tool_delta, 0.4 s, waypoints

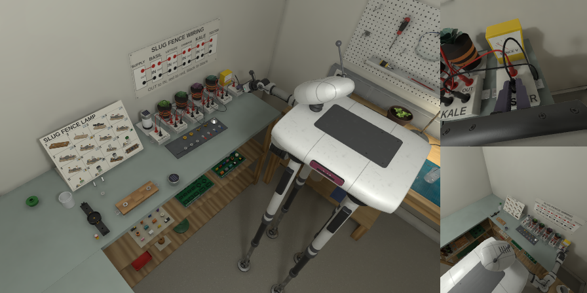R 243 1261 1636, -60 56 57, 69 1 72, 10. Base. Camera 2166, 7 76 65, 100 -9 0

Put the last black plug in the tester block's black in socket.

R501500499500500500517 B500500500
